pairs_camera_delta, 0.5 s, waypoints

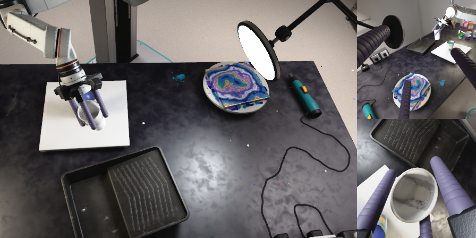R -255 6 995, 31 87 38, 21 33 -92, 69. L 282 -561 1159, -49 72 -49, -86 -47 17, 116. Camera 1819, 12 -57 -81

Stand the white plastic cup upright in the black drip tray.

R: position x=+9 y=+173 z=-72 rotation rx=-9.5 ry=-5.8 rz=+12.8 grip=-2 | L: position x=+0 y=+0 z=+0 rotation rx=-0.1 ry=+0.0 rz=+0.0
